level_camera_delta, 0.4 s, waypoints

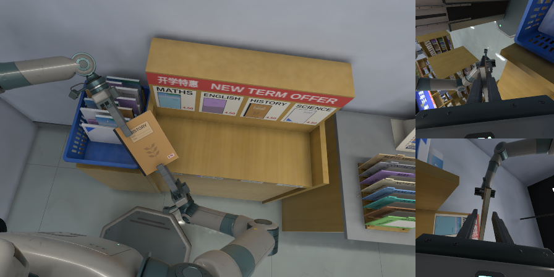R -97 963 235, -49 -59 65, 15 -79 -60, 40. L -208 873 329, 49 58 -65, -15 79 59, 12. Base. Camera 1248, 8 94 34, 100 -9 0

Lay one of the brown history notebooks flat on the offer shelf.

R490488513500500500464 L500499500500500499488 B500500500
